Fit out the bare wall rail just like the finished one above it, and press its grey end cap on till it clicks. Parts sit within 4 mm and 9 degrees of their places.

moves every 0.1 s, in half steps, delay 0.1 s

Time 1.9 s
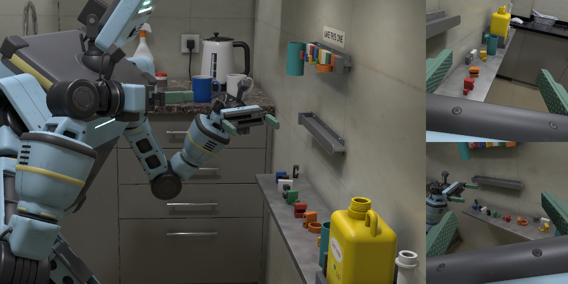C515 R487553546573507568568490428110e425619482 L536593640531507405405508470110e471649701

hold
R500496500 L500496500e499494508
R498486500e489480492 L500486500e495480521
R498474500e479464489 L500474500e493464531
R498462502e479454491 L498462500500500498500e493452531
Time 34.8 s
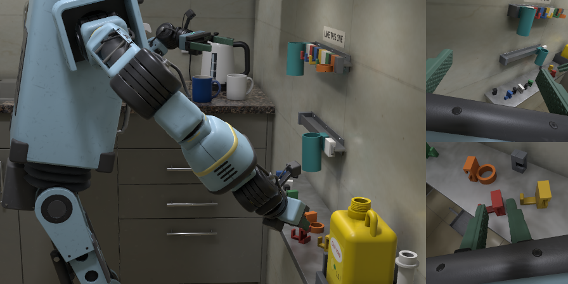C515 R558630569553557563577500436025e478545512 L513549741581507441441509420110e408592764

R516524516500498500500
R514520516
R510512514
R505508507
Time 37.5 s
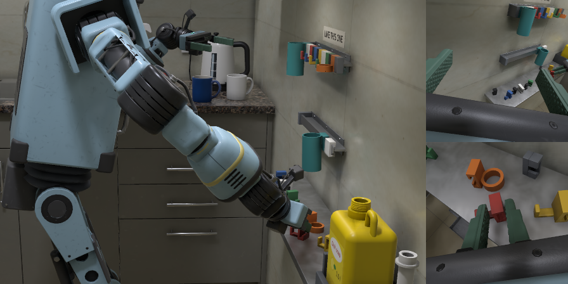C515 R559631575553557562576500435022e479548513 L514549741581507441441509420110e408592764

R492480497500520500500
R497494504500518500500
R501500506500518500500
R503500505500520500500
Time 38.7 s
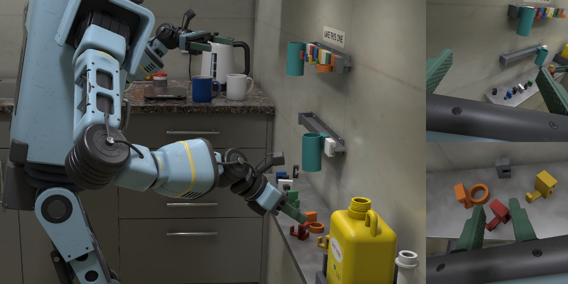C515 R559628577580558518522500402032e452586525 L514549741581507441441509420110e408592764

R499500506500538500500
R499498506500538500503
R501498506500538500500
R499500508500538500500e496552582
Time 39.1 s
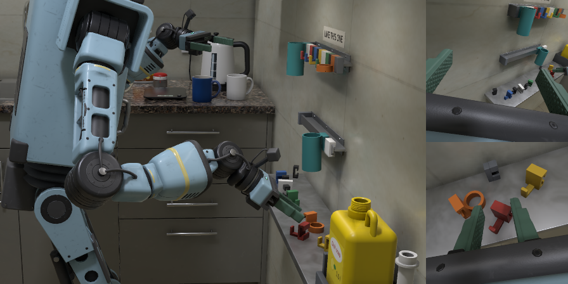C515 R559627578582558495493500400035e449600541 L513549741581507441441509420110e408592764

R497500508498538500500e500546585
R497500508498538500500e507538580
R495502505500536500500e511534574
R497498506500536498500
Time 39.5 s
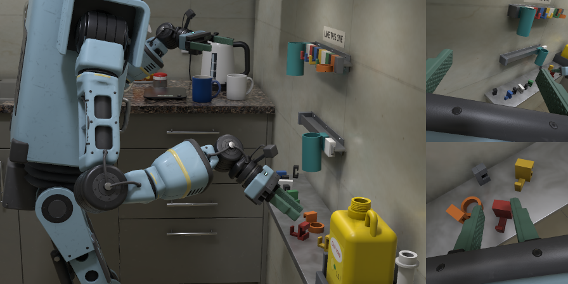C515 R558627580577558472466500406035e450608558 L513550741581507441441509420110e408592764

R495500505498536500500
R497496506498534500500
R497500506500526500500
R497500504500516500500
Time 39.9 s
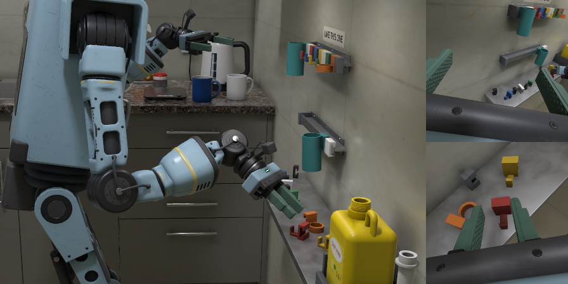C515 R558627581567557453443500418035e454612571 L513549741581507441441509420110e408592764

R498500502500508500500
hold
R500500500
hold
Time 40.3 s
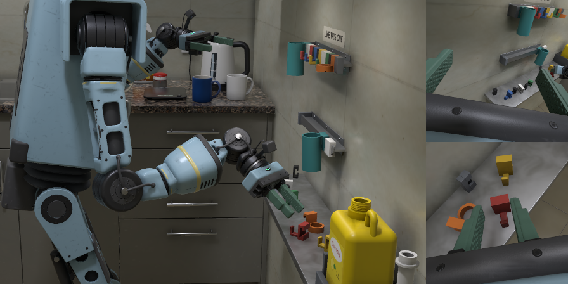C515 R557627581565557450439500421035e455612573 L513549741581507441441509420110e408592764

R500502498
R503508494
R507514491
R512522488
R514524486
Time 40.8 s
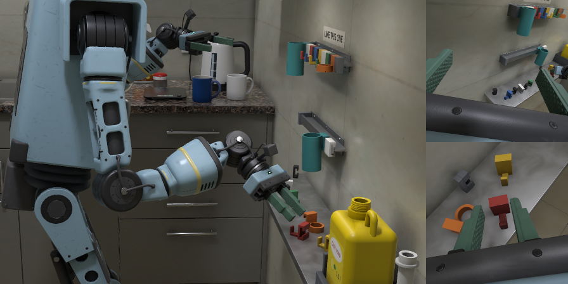C515 R559630579565557450439500421035e455612572 L513549741581507441441509420110e408592764

R514520488
R509512491
R505506495
hold
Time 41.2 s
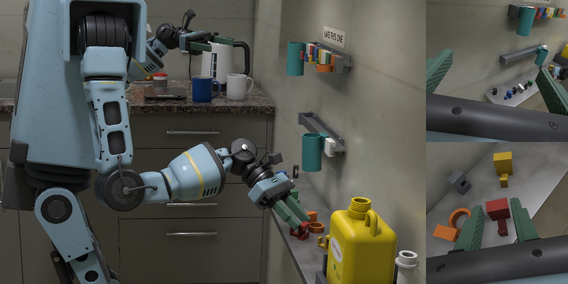C515 R561633577565557450439500421035e456612571 L513549741581507441441509420110e408592764

hold
R500500500500500500465
hold
hold
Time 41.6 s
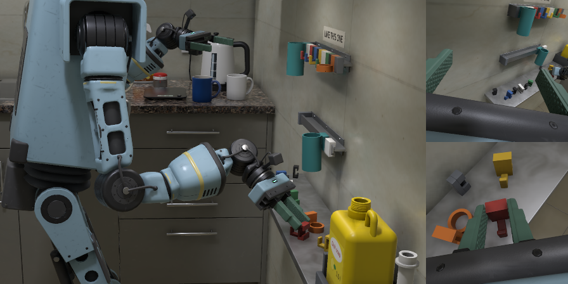C515 R561633577565557450439500421027e456612571 L513549741581507441441509420110e408592764

hold
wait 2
R500486500
R502470502500498500500
R509454505500486500500
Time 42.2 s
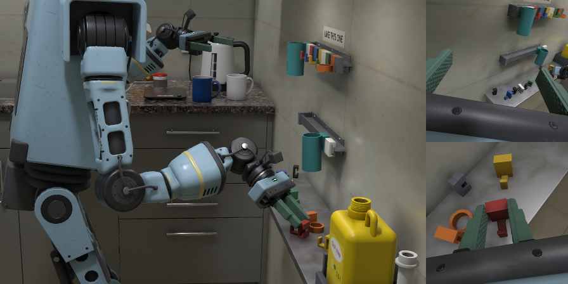C515 R561630577565557450439500421027e457612571 L513549741581507441441509420110e408592764

R517444507500474500500
R521440509500468500500
R523440509500466500500
R523440509500464500500e517480454
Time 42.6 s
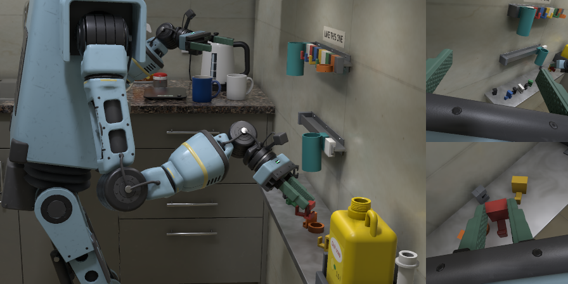C515 R565618579574557465458500409027e460609562 L513549741581507441441509420110e408592764

R521440511500464500500
R521440511502464500500
R521440511502464500500
R521440511500464500500
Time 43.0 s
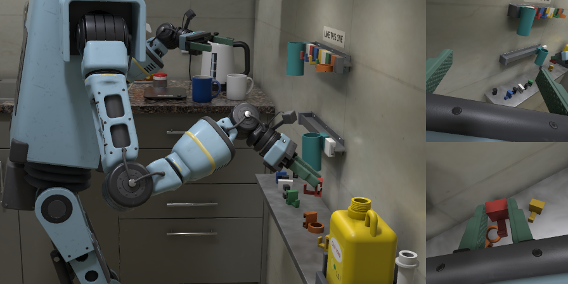C515 R569604582581557487484500401027e465603551 L513549741581507441441509420110e408592764

R521440511500466500500e531464454
R526444514500470500500e537466465
R532448519500474500500e544468476
R532466519500484500500e541480494
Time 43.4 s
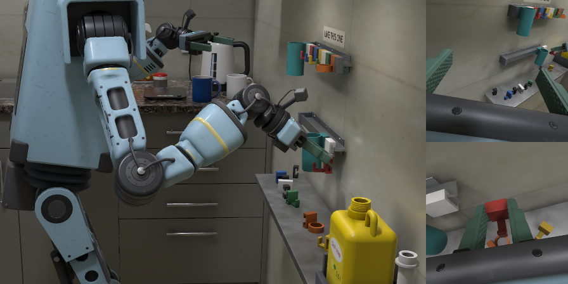C515 R575592585582557505507500400027e473595543 L513549741581507441441509420110e408592764

R528482514e533492509
R517494509
R506496503
hold
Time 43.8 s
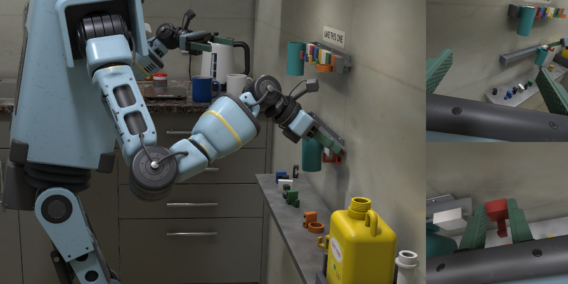C515 R579590587582557507509500400027e477594544 L514549741581507441441509420110e408592764

hold
R498500512
R499500522502500502500
R498500528
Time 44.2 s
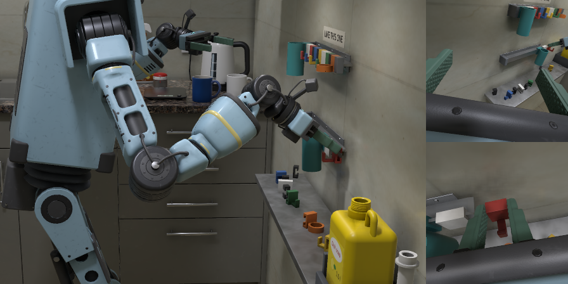C515 R579590589582557508509500400027e478595545 L513549741581507441441509420110e408592764

R498502528
R498500530
R498500530
R497500534e508510527
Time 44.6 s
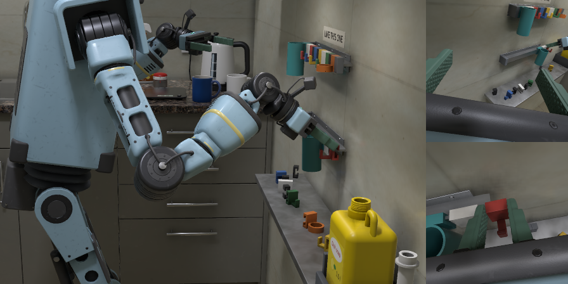C515 R578590596581558508509500400027e481596549 L513549741581507441441509420110e408592764

R497500538e510512530
R495500534e509508523
R497500524e506506517
R498498514500498500500
